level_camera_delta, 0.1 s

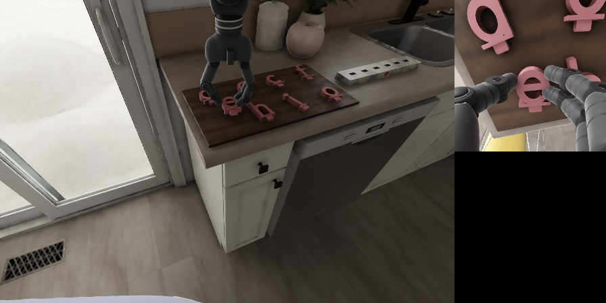R 3 347 526, 0 100 2, 100 0 8, 34, tips 0 -28 176, 15 28 178, -15 28 178. Base. Head 22 47. Camera 403, 0 73 68, 100 0 0

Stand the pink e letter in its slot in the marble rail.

R537476518510499504485t500508497i500494499m500492498 B500500500
